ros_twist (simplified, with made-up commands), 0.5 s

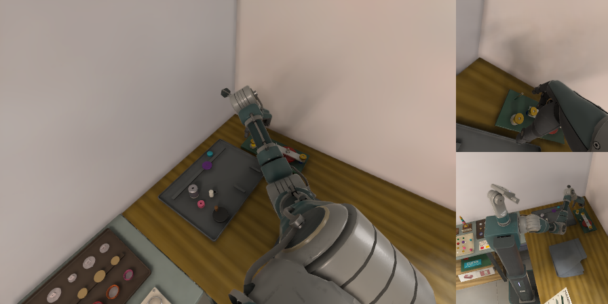R 474 -596 116, 1 0 -100, 0 -100 0, 64, tips 15 -6 125, 19 102 125, 6 43 84, -10 40 66, -21 39 59. Base. Head -46 48. Camera 108 -62 684, 47 -48 -75, -72 -70 0

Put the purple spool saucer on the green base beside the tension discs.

twist: {linear: {x: 0.005, y: 0.019, z: 0.000}, angular: {x: 0.00, y: 0.00, z: 0.10}}
gripper: {position: 0.063}
thumb: {thumb_x: 0.000, thumb_y: 0.017, thumb_z: 0.002}
index: {index_x: -0.004, index_y: -0.016, index_z: 0.003}
middle: {middle_x: 0.002, middle_y: -0.001, middle_z: -0.007}
ring: {ring_x: 0.000, ring_y: 0.000, ring_z: 0.000}
little: {little_x: 0.000, little_y: 0.000, little_z: 0.000}
cmd_vel: {linear: {x: 0.000, y: 0.000}, angular: {z: 0.000}}
head: {pan: 0.00, tilt: 0.00}
